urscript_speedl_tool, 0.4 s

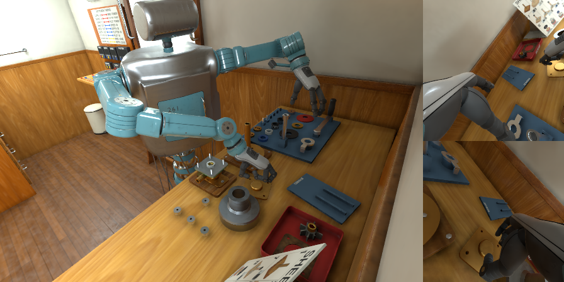R 105 523 549, 0 100 0, 92 0 -39, 29, tips 16 16 107, 16 77 107, 6 43 74. L 302 345 720, 0 100 0, -44 0 90, 96, tips 15 12 123, 24 -106 124, 6 -106 125. Base. Camera 1397, -5 54 84, 100 9 0

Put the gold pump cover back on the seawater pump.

speedl(in_tool([-0.003, 0.006, 0.058, 0.00, 0.00, 0.00]), a=5) # right
rq_move(179) # right
set_thumb([0.000, 0.000, 0.000]) # right
set_index([0.000, 0.000, 0.000]) # right
set_middle([0.000, 0.000, 0.000]) # right
speedl(in_tool([0.000, 0.000, 0.000, 0.00, 0.00, 0.00]), a=5) # left
rq_move(0) # left
set_thumb([0.000, 0.000, 0.000]) # left
set_index([0.000, 0.000, 0.000]) # left
set_middle([0.000, 0.000, 0.000]) # left
set_base([0.000, 0.000, 0.000])
